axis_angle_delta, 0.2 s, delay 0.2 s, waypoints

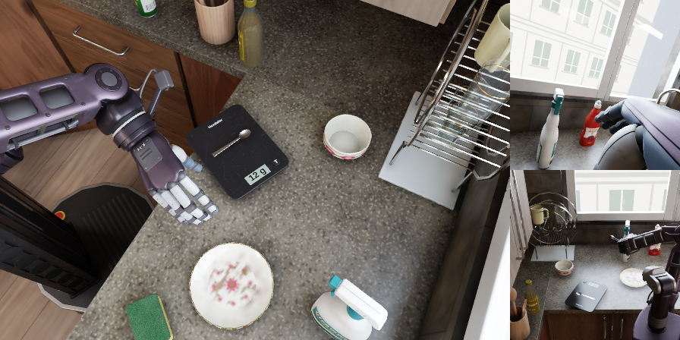R 338 -471 299, 38 -43 -82, -28 -90 34, 81, tips 13 -10 103, 18 89 104, 3 90 105, -11 90 102, -24 88 86. Camera 266 -720 865, 25 36 -90, 81 -58 -1

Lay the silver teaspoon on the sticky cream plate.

gripper: 7.3; index: -0.4 0.0 0.0; middle: 0.0 -3.7 -1.2; ring: 0.0 -3.6 -0.5; little: 0.2 -2.0 0.6
